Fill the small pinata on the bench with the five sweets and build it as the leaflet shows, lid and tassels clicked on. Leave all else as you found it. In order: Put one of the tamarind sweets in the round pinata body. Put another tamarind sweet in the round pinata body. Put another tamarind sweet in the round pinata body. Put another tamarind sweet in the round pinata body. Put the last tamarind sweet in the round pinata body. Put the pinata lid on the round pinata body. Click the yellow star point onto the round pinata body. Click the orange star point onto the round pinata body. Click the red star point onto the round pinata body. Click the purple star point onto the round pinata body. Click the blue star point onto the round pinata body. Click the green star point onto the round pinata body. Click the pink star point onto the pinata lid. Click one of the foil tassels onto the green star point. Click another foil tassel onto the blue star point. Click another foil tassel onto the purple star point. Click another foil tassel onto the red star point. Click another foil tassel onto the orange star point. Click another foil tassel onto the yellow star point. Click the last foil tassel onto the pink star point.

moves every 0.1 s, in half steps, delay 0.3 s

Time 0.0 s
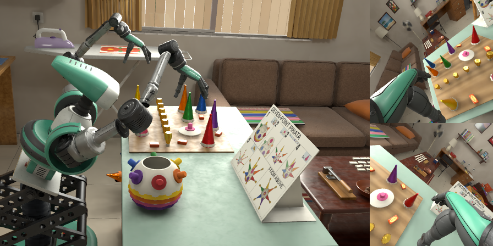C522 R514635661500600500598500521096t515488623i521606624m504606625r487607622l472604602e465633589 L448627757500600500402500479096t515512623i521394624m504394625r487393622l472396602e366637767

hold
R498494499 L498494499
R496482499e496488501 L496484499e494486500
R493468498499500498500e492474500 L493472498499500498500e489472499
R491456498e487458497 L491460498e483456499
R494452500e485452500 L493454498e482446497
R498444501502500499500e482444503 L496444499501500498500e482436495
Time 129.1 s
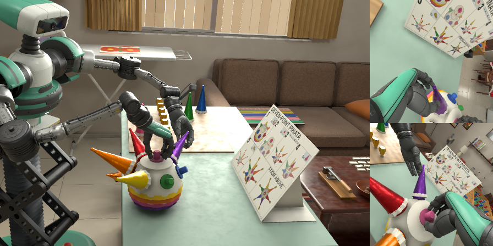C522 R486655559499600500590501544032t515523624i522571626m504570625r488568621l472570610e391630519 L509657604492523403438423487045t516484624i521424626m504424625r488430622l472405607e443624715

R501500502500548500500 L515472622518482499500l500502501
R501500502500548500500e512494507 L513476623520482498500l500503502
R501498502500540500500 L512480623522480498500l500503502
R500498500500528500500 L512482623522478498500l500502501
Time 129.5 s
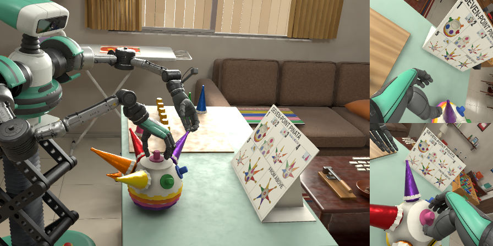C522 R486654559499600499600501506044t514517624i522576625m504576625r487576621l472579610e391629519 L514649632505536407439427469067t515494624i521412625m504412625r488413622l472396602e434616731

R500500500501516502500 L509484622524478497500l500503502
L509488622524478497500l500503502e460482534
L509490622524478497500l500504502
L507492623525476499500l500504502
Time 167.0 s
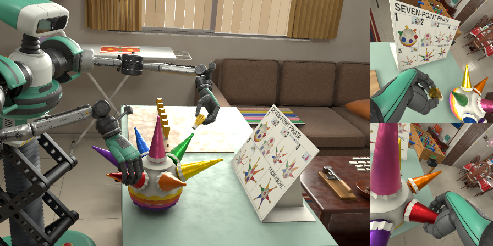C522 R467662531499600506581504441031t515523624i521570626m503567625r487562622l473564609e370625508 L527645623453539420419446521020t515473624i522436626m503440625r487445622l472442609e450617696

hold
hold
hold
L496504493
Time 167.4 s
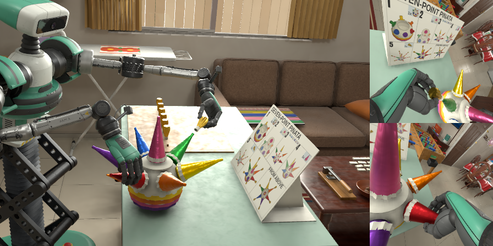C522 R467661531499600506581504441031t515523624i521570626m503567625r487562622l473564609e370625508 L527645617454533418422441520020t515473624i522436626m503440625r487445622l472442609e451618694

L490508486501502498500
L488508487e500498506
L493506490
L493504491
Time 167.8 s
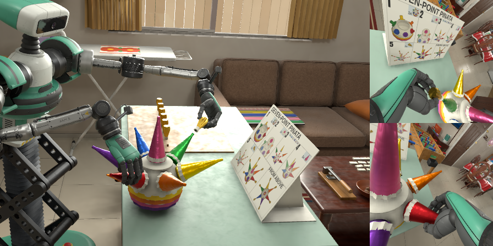C522 R467662531499600506581504441031t515523624i521570626m503567625r487562622l473564609e370625508 L527646616454533418422441520020t515473624i522436626m503440625r487445622l472442609e450618694

L493504491
L494504493
L494504493
hold
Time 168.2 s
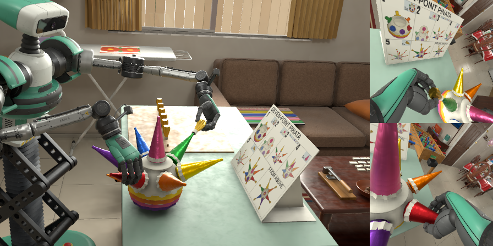C522 R467662531499600506581504441031t515523624i521570626m503567625r487562622l473564609e370624508 L525647614454534418421442520020t515473624i522436626m503440625r487445622l472442609e450618695

hold
hold
Rt502528492i500481495m501491497 L495490489507500496500t504473491i498518494m501508497
R500500500t503529491i500480494 L488482480513502494500t504471489i498519493m501509496
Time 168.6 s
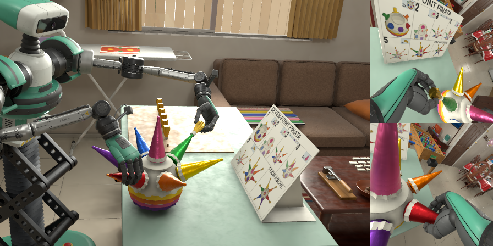C522 R467662531499600506581504441031t515523624i521570626m503567625r487562622l473564609e370624508 L524648613454534418421442520020t515473624i522436626m503440625r487445622l472442609e450619696

R501500502t503531490i499479493m501490496r500499500l500499500 L488486478511502495500t504469488i498521492m501511496r500501500l500502500
R501502504 L489500484t504469489i499522492r500502500
R504504505 L492506488
R506504507i500479494r500496498 L490510488
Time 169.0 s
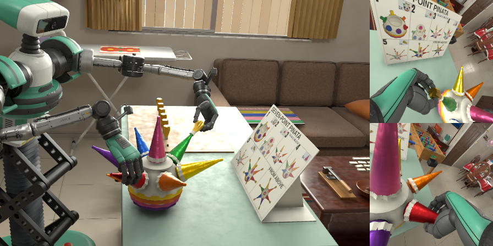C522 R467662531499600506581504441030t515523624i521570626m504567625r487562622l473564609e370624508 L523646610454540421420443517020t515473624i521435626m503440625r487445622l472443609e450616695

R504506507500498500500 L489510484
R504506507 L489512484
R504506507 L489510484
Rt507532489r501498499
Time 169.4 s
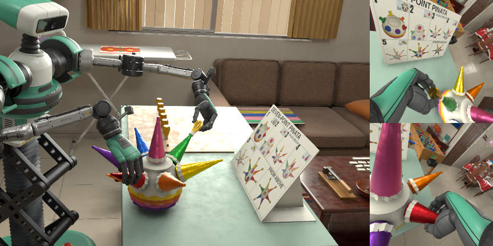C522 R468662531499600505581504441030t513523624i521569625m504566625r487561621l473563609e371625508 L522646610455541420419443516020t516473624i521436626m503440625r487447622l472444609e450616696

R501504504 L495504491
R501502502 L499500496
R500502500 L502496501
R498500501 L504494507
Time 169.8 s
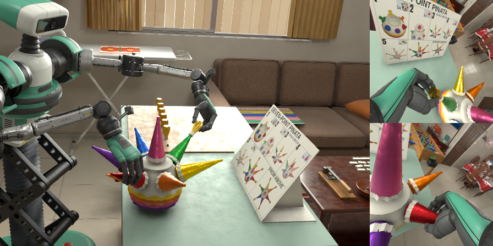C522 R467662531499600505581504441029t513523624i521569625m504566625r488561621l473563609e371625508 L522647610455541421419443516020t516473624i521436626m503440625r487447622l472444609e450616696

R498500501 L507494509
L507494509t502469488
R500500500
hold
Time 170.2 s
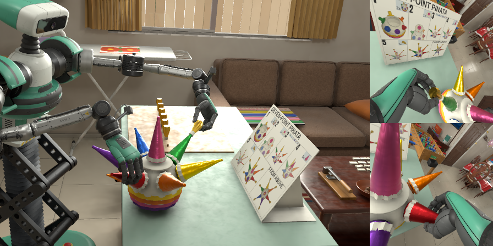C522 R467662531499600505581504442029t515524624i521569626m504566625r488561621l473563609e370625508 L523646611454541421420443517020t516473624i521436626m503440626r487447622l472444609e450616695

hold
hold
hold
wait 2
Rt506531490
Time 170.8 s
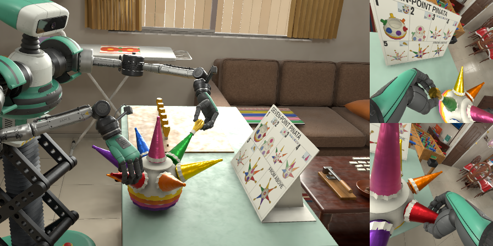C522 R467662531499600505581504442029t515523624i522569626m504566625r488561621l473563609e370625508 L523645611454541421420443517020t515473624i521436626m503440626r487447622l472444609e451616695

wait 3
Rt505528491i499481494m500492497r500499500 L494504493t502472490i499520493m501510496
Rt502513497i499491498m500496499 L491508490t501487497i499509498m501504499
Rt500499500i500501500m500501500r500501500 L496512495496500501500t500501500i500499500m500499500
Rl500501500 L503514503493500504500r500499500l500499500
R500490500t500499500i500502500m500502500r500502500l500502500 L506520507491500507500t500501500i500498500m500498500r500498500l500498500
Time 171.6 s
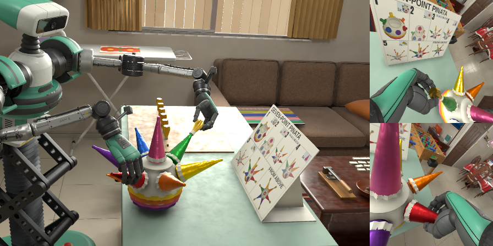C522 R467662531499600505581504442029t515523624i521569626m504566625r488561621l473563609e370625508 L522646610454541421420443517020t515473624i522436626m504440626r487447622l472444609e450616696

R500476500500498500500t501499500i500502500m500502500r500503500l500503500 L507520510491500507500t500501500i500498500m500498500r500496500l500496500
R504444499498488499500t501497500i500503500m500504500r500504500l500505500 L511508516t500503500i500496500m500496500r500495500l500495500
R513420496494476500500t500492500i500508500m500510500r500512500l500513500 L511494526t500507499i500492499m500489499r500485500l500488500
R534428497490458501500t500488499i500512499m500514500r500518501l499520500e526476505 L513482553506504490500t500511499i500488499m500485499r500481500l499481500
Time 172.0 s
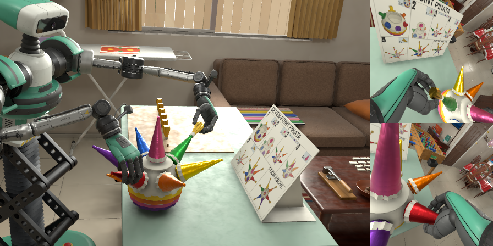C522 R467660531499600505581504442035t515520624i521572626m504569625r488563621l473565609e371624508 L524649611453535419422441520026t515476625i522433626m504438626r487445622l472443609e450619694

R558452500486442502500t500489500i500512500m500514501r500516501l500517500e541482512 L508480581513508480500t500510500i499489500m500485500l500481500e494476552
R569478503484436502500t500493500m500509500r500513500l501510500 L489492603522512467500i499493500m500490500r500488500l501487500
R572494505484434500500m500504500 L464508610526518458500t500502501r500492500l501492499
R573504502485434500500l501502500 L446518613528524451500
